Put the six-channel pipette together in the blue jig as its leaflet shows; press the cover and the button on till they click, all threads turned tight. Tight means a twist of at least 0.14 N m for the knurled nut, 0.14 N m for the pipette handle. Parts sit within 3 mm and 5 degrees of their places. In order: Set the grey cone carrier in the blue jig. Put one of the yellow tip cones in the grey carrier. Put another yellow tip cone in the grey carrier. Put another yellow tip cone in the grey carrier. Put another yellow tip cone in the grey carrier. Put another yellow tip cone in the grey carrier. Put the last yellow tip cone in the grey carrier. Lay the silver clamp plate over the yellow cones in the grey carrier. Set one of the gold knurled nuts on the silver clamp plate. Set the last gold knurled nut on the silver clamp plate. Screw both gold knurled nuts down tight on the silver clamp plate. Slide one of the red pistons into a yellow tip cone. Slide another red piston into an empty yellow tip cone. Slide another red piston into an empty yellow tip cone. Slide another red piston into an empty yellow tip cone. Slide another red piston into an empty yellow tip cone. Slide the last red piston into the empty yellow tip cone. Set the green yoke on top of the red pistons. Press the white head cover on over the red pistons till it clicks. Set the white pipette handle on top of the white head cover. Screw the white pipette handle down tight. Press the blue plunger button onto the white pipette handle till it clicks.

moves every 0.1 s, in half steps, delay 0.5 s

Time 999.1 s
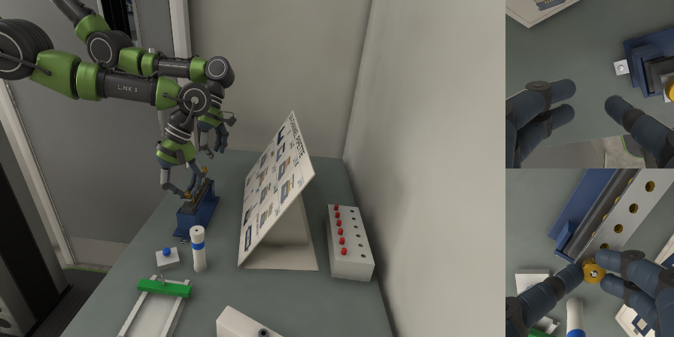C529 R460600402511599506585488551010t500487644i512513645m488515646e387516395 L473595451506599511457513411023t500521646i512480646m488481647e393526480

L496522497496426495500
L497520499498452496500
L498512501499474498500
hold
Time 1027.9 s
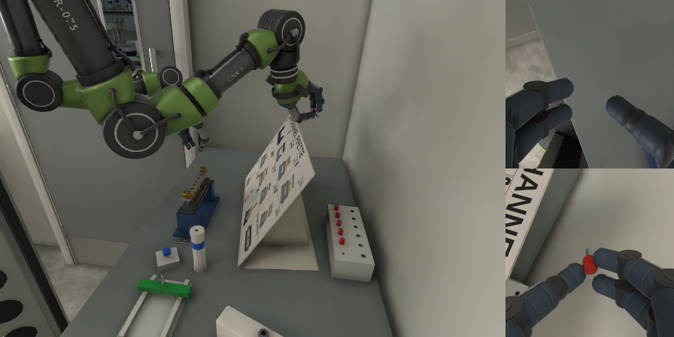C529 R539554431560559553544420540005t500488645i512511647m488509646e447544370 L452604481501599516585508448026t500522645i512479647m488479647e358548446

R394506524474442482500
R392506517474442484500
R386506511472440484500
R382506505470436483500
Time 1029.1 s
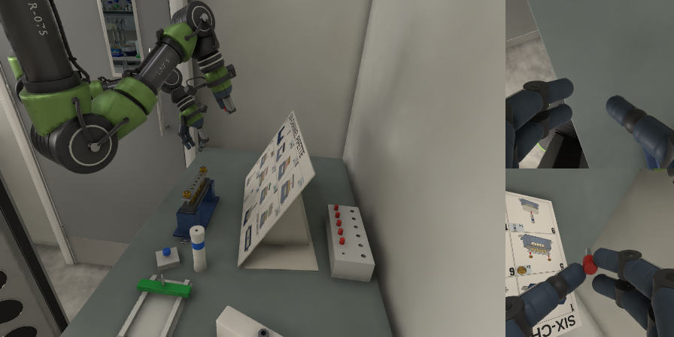C529 R482557445512578562450451571005t500488645i512511647m488509646e426548361 L452604481501599516585508448026t500522645i512479647m488479647e358548446

R461564431463450489500
R471566420462450489500
R481566410459450490500
R488562407459452490500
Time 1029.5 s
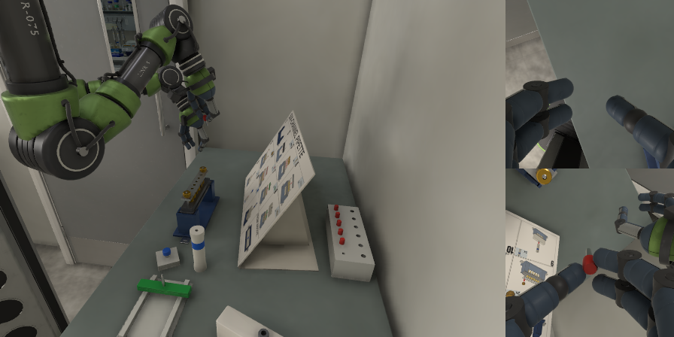C529 R469563440501588548428467561005t500488645i512511647m488509646e423548355 L452604481501599516585508448026t500522645i512479647m488479647e358548446

R494554409460460492500
R498546416464468494500
R499542438474478495500
R499542461484488498500
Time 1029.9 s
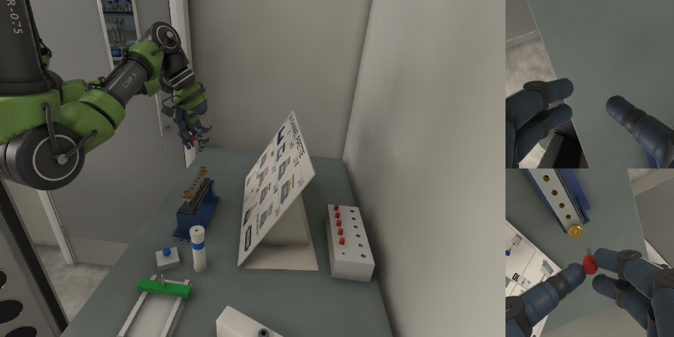C529 R463574428496596528411484543005t500488645i512511647m488509646e419547346 L452604481501599516585508448026t500522645i512479647m488479647e358548446

R498550480492494499500
R499554491
R497542497
hold
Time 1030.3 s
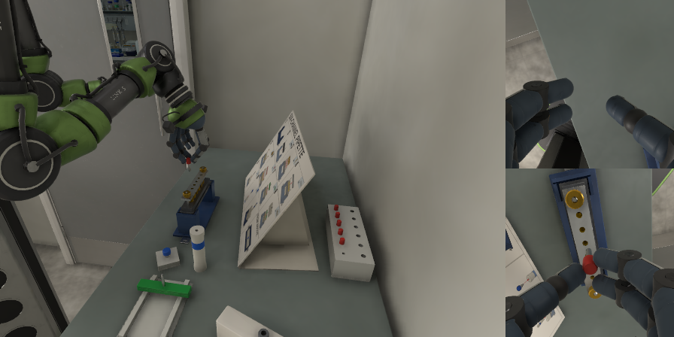C529 R462583413496600506403495523005t500488645i512511647m488509646e416546337 L452604481501599516585508448026t500522645i512479647m488479647e358548446

R498506499
hold
hold
hold
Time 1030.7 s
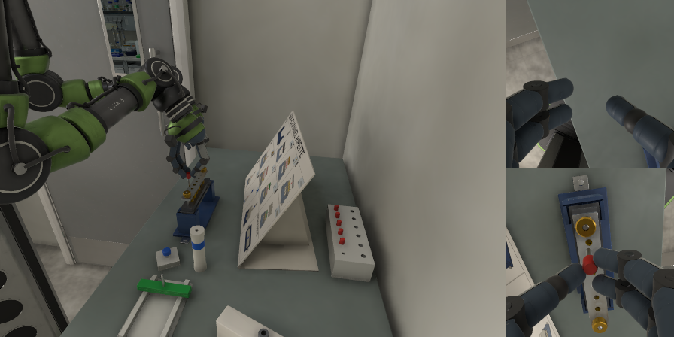C529 R462591409497600500402497519005t500488645i512511647m488509646e414545333 L452604481501599516585508448026t500522645i512479647m488479647e358548446

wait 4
R499502497
R497506497
R497510497
R496514499
R498520499502500501500t500501500i500496498
R498526499
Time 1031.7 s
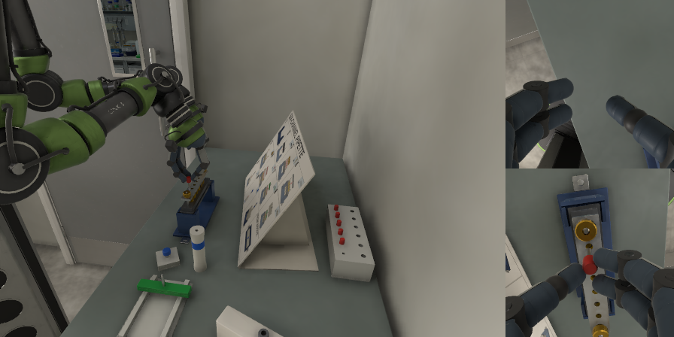C529 R462593409497600500402497520005t500488645i512511647m488509646e414544333 L452604481501599516585508448026t500522645i512479647m488479647e358548446

R498532499
R498534499
R498524499
hold
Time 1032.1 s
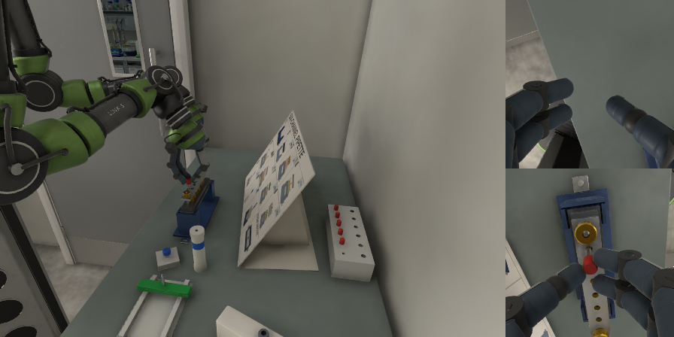C529 R462594409497600500402497520005t500488645i512511647m488509646e414544333 L452604481501599516585508448026t500522645i512479647m488479647e358548446

hold
R498500499
hold
hold
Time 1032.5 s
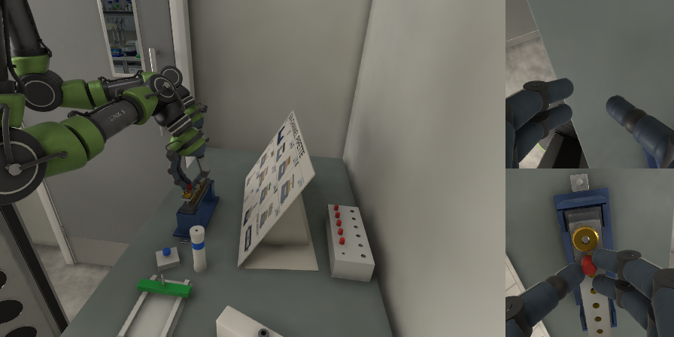C529 R462599409496600501402496520005t500487645i512511646m488509646e414544332 L452604481501599516585508448026t500522645i512479647m488479647e358548446

R498500499i500499500
Rt500499500i500500501
Rt500498500i500502500m500502500
R498498499t500497500i500503500m500503500
